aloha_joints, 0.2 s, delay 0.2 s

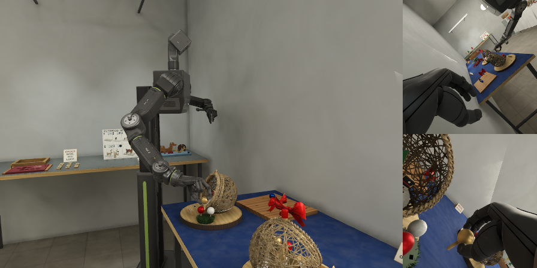R joints -39 35 29 71 -12 25 40, 275 -622 128, 49 -32 -81, 85 -3 53, 23, tips 13 21 104, 20 56 105, 5 56 105, -8 35 47, -18 35 43. L joints 94 125 -114 126 -39 62 87, 241 332 366, 14 -40 -91, -31 85 -42, 22, tips 12 -22 104, 20 -56 106, 5 -57 105, -8 -34 56, -18 -33 50. Torso joints 913. Base. Camera 372 -1632 473, -10 99 -10, 99 10 -2
[1.646, 2.178, -1.997, 2.197, -0.678, 1.088, 1.520, 0.27, 0.012, -0.022, 0.104, 0.020, -0.056, 0.106, 0.005, -0.057, 0.105, -0.008, -0.034, 0.056, -0.018, -0.033, 0.050, -0.680, 0.618, 0.504, 1.242, -0.202, 0.434, 0.704, 0.28, 0.013, 0.021, 0.104, 0.020, 0.056, 0.105, 0.005, 0.056, 0.105, -0.008, 0.035, 0.047, -0.018, 0.035, 0.043, 0.913, 0.000, 0.000, 0.000]

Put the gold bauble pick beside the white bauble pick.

[1.646, 2.178, -1.997, 2.197, -0.678, 1.089, 1.520, 0.28, 0.012, -0.022, 0.104, 0.020, -0.057, 0.106, 0.005, -0.057, 0.105, -0.008, -0.034, 0.055, -0.018, -0.033, 0.050, -0.657, 0.590, 0.493, 1.227, -0.210, 0.443, 0.676, 0.10, 0.013, 0.034, 0.101, 0.019, 0.051, 0.104, 0.005, 0.049, 0.102, -0.008, 0.035, 0.047, -0.018, 0.034, 0.044, 0.913, 0.000, 0.000, 0.000]
